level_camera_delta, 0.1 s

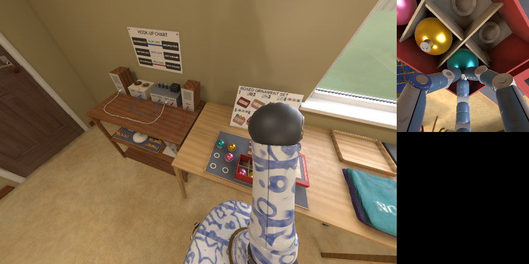R 361 670 273, 4 99 -9, 99 -5 -9, 7, tips 0 -11 146, 10 6 147, -10 6 146. Base. Camera 761, 0 75 66, 100 0 0

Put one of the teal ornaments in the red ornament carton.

R500500500500500500493t500507497i491494495m508496496 B500500500
